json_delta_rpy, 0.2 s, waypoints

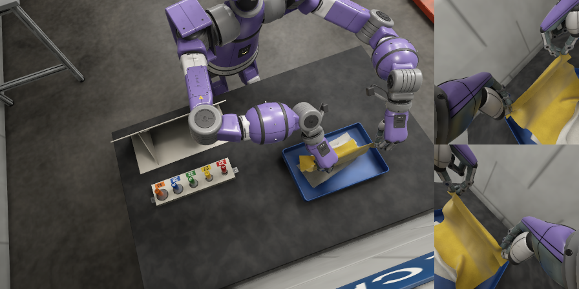R 559 1 174, 3 0 -100, 99 15 3, 0, tips 16 42 122, 24 56 125, 6 54 125, -10 43 55. L 593 205 185, 3 -2 -100, -90 44 -3, 0, tips 16 -42 123, 24 -55 125, 6 -54 125, -10 -43 56. Base. Camera 698 -367 1092, -38 9 -92, 46 88 -10

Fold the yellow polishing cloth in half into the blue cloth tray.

{"right": {"position": {"x": 34.6, "y": -5.2, "z": -33.3}, "rotation": {"roll": 0.2, "pitch": -1.0, "yaw": 0.0}, "thumb": {"thumb_x": 1.0, "thumb_y": 10.2, "thumb_z": -3.9}, "index": {"index_x": -1.2, "index_y": -5.6, "index_z": -2.0}, "middle": {"middle_x": -0.5, "middle_y": -6.4, "middle_z": -3.1}, "ring": {"ring_x": 0.0, "ring_y": 0.1, "ring_z": 0.0}}, "left": {"position": {"x": 36.6, "y": -5.2, "z": -33.6}, "rotation": {"roll": 0.1, "pitch": -0.7, "yaw": 0.0}, "thumb": {"thumb_x": 1.0, "thumb_y": -11.1, "thumb_z": -4.3}, "index": {"index_x": -1.5, "index_y": 7.1, "index_z": -2.8}, "middle": {"middle_x": -0.4, "middle_y": 5.3, "middle_z": -2.4}, "ring": {"ring_x": 0.0, "ring_y": 0.1, "ring_z": 0.2}}, "base": {"forward": -0.1, "left": 0.0, "turn_left": 0.0}}
